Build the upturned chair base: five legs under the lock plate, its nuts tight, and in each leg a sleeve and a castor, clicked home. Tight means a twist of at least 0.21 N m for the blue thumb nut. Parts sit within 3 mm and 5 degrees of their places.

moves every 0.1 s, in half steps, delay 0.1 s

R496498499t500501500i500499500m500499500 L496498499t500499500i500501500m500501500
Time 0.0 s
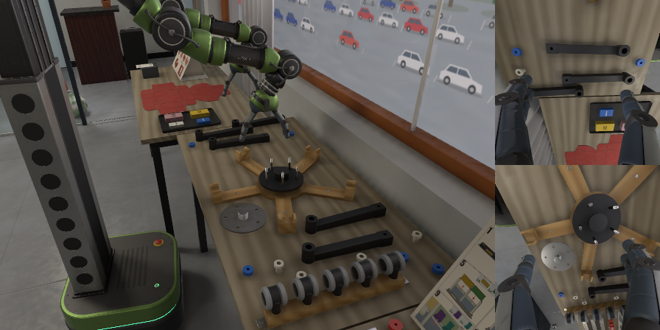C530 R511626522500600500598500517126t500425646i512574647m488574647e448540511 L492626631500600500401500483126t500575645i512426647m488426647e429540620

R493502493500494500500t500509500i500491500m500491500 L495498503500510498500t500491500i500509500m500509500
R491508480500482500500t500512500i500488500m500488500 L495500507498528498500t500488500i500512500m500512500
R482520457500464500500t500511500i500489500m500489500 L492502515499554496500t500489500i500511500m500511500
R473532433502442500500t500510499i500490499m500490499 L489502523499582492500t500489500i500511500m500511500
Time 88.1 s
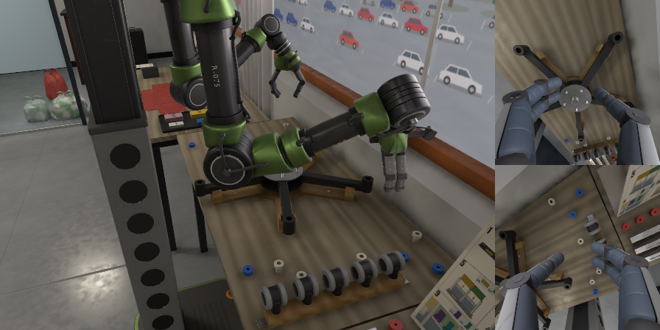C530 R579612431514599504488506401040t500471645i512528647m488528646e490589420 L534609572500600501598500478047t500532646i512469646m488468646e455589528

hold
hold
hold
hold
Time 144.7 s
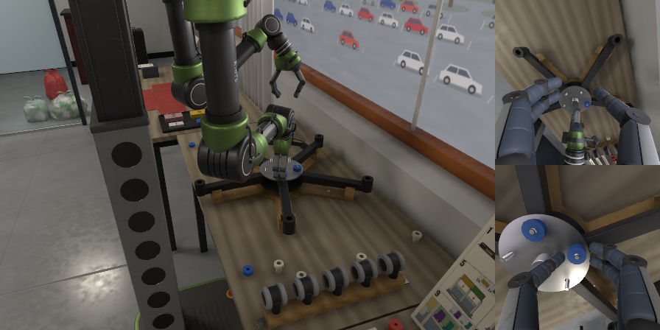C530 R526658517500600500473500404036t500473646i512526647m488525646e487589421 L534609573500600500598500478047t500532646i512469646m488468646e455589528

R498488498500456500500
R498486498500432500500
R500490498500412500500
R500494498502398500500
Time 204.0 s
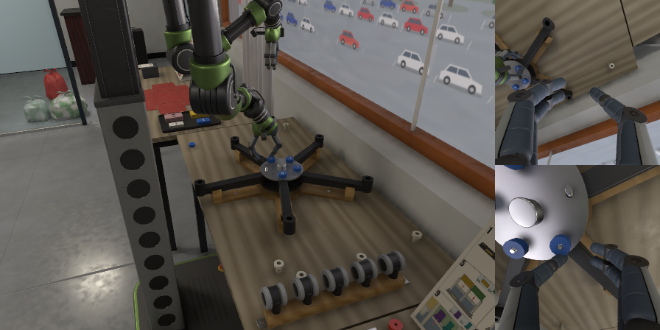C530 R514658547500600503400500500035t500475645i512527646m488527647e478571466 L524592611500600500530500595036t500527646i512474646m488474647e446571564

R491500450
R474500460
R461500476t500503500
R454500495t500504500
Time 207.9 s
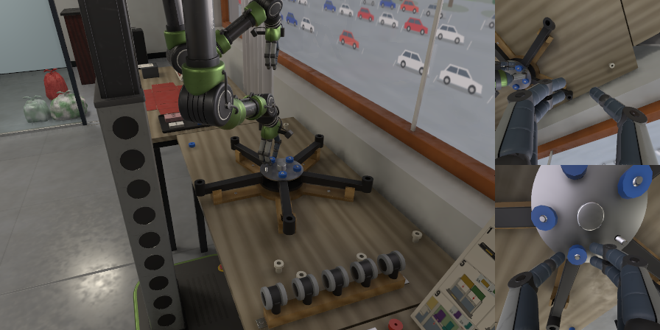C530 R518658542500600500446500416035t500473646i512525647m488525647e475571454 L524592610500600500530500595036t500527646i512474646m488474647e446571564

R498498500t500506500i500495500m500494500
Rt500504498i500498499m500497499
Rt500515494i500489496m500490496
Rt500525488i500481492m500483492
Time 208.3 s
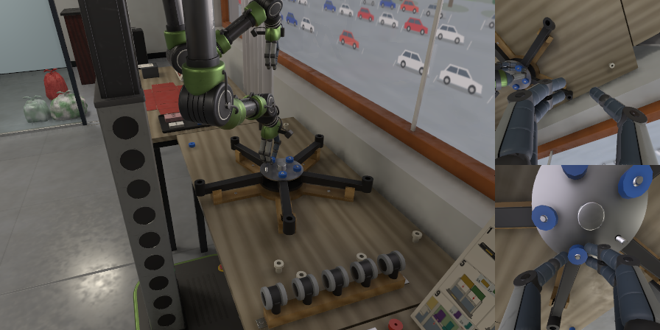C530 R518658542500600500446500416023t500479646i512518647m488518647e475571454 L524592610500600500530500595036t500527646i512474646m488474647e446571564

Rt500525488i500481492m500483493
R496498497500512500500t500526487i500479491m500483493
R496496497500532500500t500526487m500483493
R496496497500558500500t500527487i500479491m500482493
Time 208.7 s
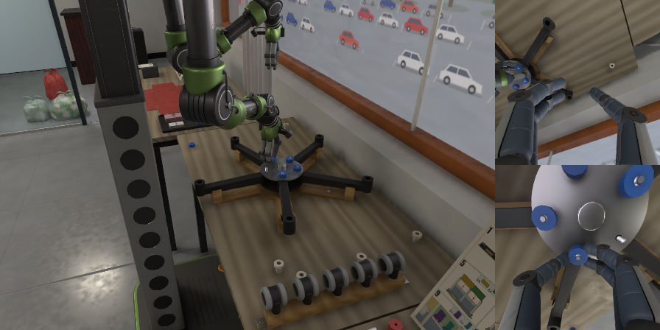C530 R518658542500600500444500417018t500481644i512517646m488515645e475571454 L524592610500600500530500595036t500527646i512474646m488474647e446571564

R496496497500580500500
R498496500500596500500
R498498500500614498500
R498496500498628498500t500526488m500484494
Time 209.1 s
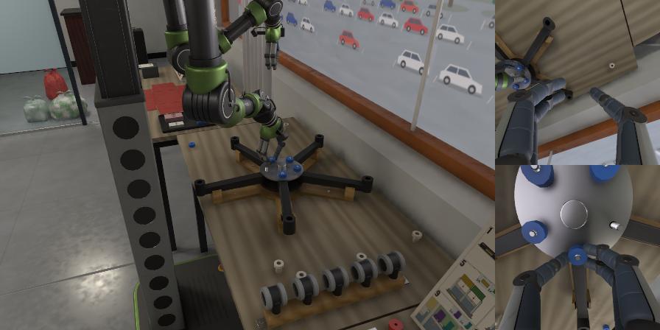C530 R518658542499600500416499446017t500481644i512516646m488515645e476571457 L524592610500600500530500595036t500527646i512474646m488474647e446571564

R498496500498638498500
R500496500498642498500
R500496500498644498500t500525488i500481492m500485493
R500496500498644498500
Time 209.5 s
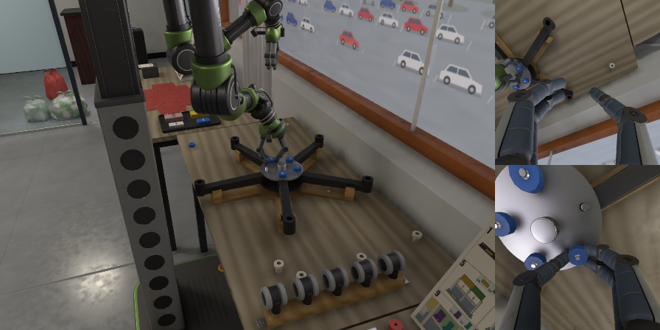C530 R519658542499600500402499521018t500481644i512516646m488515645e479571468 L524592610500600500530500595036t500527646i512474646m488474647e446571564

R500496500498644500500
R500496500498644500500
R500496500498644500500
R500496500498644502500
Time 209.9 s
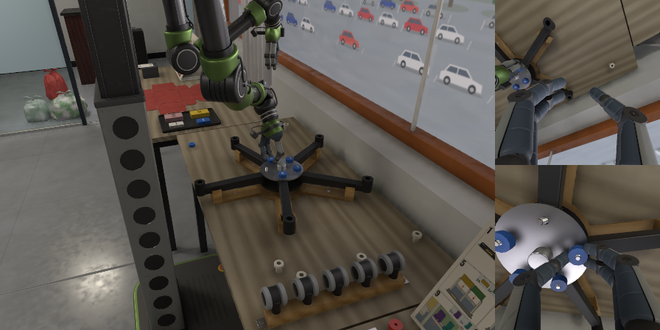C530 R519658542500600501452499588017t500481644i512516646m488515645e485568482 L524592610500600500530500595036t500527646i512474646m488474647e446571564

R500494500498644502500
R500494500498644502500
R500494498498644502500
R502496498498644500500
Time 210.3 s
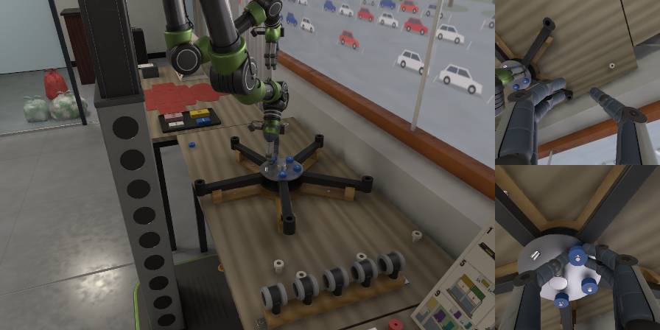C530 R518658542500600501534499594017t500481644i512515645m488516645e491565488 L524592610500600500530500595036t500527646i512474646m488474647e446571564

R505496497498634500500m500481492
R507496495498618500500t500526487m500480492
R508494489500584502500t500524488
R506494487t500523489i500490494m500480492
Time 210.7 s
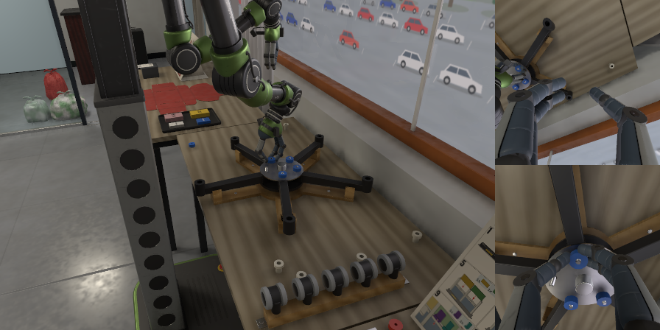C530 R518658543500600500590500544014t500482644i512508644m488519646e492566484 L524592611500600500530500595036t500527646i512474646m488474647e446571564

hold
Rt500522490i500493496m500480493
R506496485498506500500
Rt500521491i500494496
